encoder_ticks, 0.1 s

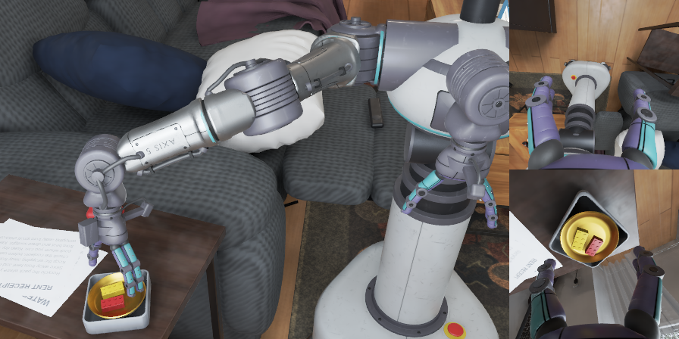R joints 102 20 -63 55 -104 67 44, 393 -479 694, 23 -1 -97, 45 89 10, 83, tips 0 -49 96, 8 47 97, -8 48 96. L joints 123 1 76 82 123 83 -15, 325 -45 826, 0 0 -100, 0 -100 0, 83, tips 0 50 96, 8 -49 97, -8 -49 97. Torso joints 109. Camera 836 -176 1260, -77 -17 -61, -20 98 -1
3208,2276,1334,2677,866,2808,2552,83,0,-49,96,8,47,97,-8,48,96,3443,2058,2910,2978,3451,2992,1875,83,0,50,96,8,-49,97,-8,-49,97,109

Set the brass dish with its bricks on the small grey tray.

3281,2240,1295,2758,844,2841,2525,83,0,-48,96,8,47,97,-8,47,96,3443,2057,2910,2978,3451,2992,1875,83,0,50,96,8,-49,97,-8,-49,97,109
